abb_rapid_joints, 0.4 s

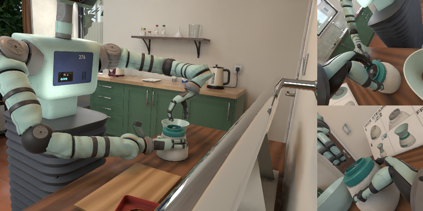R joints 46 15 -62 76 -111 -3 -120, 476 167 71, -15 98 -12, 99 15 -1, 81, tips 14 -13 102, 19 94 101, 5 99 98. L joints 66 63 -56 89 148 -98 -49, 470 212 153, 0 0 -100, 41 91 0, 61, tips 13 1 105, 18 -73 105, 3 -73 105. Torso joints 250. Base. Camera 920 -657 417, -52 83 -22, 84 54 6
T_ROB_R: MoveAbsJ [46.3,15.3,-62.5,76.0,-110.7,-3.3,-119.6], vmax, fine, tool0;
T_ROB_R: g_MoveTo 80.6;
T_ROB_R: Set_thumb [14.4,-13.1,101.8];
T_ROB_R: Set_index [18.9,94.0,100.9];
T_ROB_R: Set_middle [4.6,99.0,98.4];
T_ROB_L: MoveAbsJ [66.4,62.6,-55.7,88.7,148.4,-98.4,-48.5], vmax, fine, tool0;
T_ROB_L: g_MoveTo 61.1;
T_ROB_L: Set_thumb [12.9,0.6,104.5];
T_ROB_L: Set_index [17.7,-72.9,105.4];
T_ROB_L: Set_middle [3.2,-73.3,105.4];
Set_torso [249.6];
Set_base [0.0,0.0,0.0];

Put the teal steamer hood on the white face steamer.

T_ROB_R: MoveAbsJ [47.8,16.0,-64.6,75.8,-109.9,-4.7,-117.8], vmax, fine, tool0;
T_ROB_R: Set_thumb [9.6,21.9,104.8];
T_ROB_R: Set_index [17.0,71.0,105.8];
T_ROB_R: Set_middle [4.1,87.7,101.0];
T_ROB_L: MoveAbsJ [58.9,74.7,-51.6,100.6,137.1,-76.5,-34.4], vmax, fine, tool0;
T_ROB_L: g_MoveTo 35.9;
T_ROB_L: Set_thumb [12.8,-15.7,104.7];
T_ROB_L: Set_index [17.7,-62.6,105.5];
T_ROB_L: Set_middle [3.2,-62.2,105.6];
Set_base [0.0,0.1,0.0];
